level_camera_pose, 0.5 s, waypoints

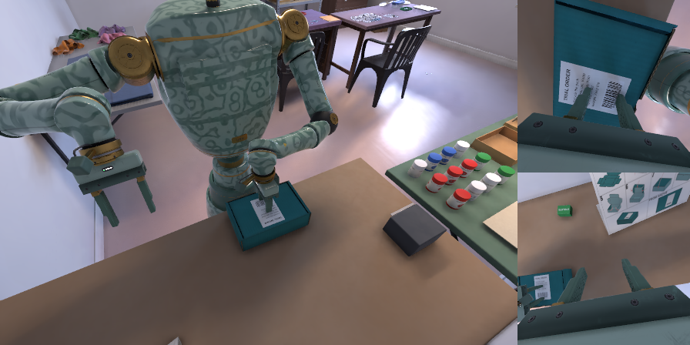R -273 410 279, 22 88 -43, -90 0 -44, 64. L 7 639 468, 3 100 -5, -40 6 91, 46. Base. Camera 723, -2 72 69, 100 2 0
R432603320522588457410500456064 L502660367503600495460506591046 B500500500

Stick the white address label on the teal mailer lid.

R432603319 L504650370504600493460508591061
